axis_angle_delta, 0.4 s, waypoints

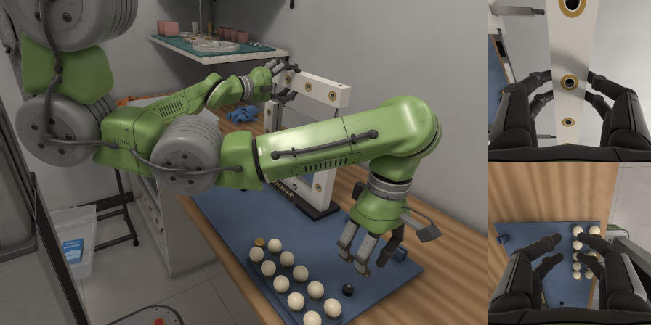R 434 -431 975, 0 0 -100, -100 -1 0, 22, tips 19 -19 147, 18 19 147, -18 19 147, -18 -19 146. L 625 44 1162, 100 1 0, 0 0 100, 43, tips 18 29 145, 18 -30 146, -18 -30 146, -18 29 145. Base. Camera 40 -646 1391, 46 74 -50, 86 -52 2

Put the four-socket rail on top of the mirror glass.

right position: 0.0 0.0 0.0; gripper: 2.2; thumb: 0.0 0.0 -0.1; index: 0.0 0.0 0.0; middle: 0.0 0.0 0.0; ring: 0.0 0.0 0.0
left position: 0.1 -0.3 -0.6; rotation: -0.77 0.03 -0.63 0.4; gripper: 2.8; thumb: 0.0 -4.1 -2.0; index: 0.0 5.6 -3.5; middle: 0.0 5.5 -3.5; ring: 0.0 -5.5 -3.5
base: 0.0 0.0 0.0
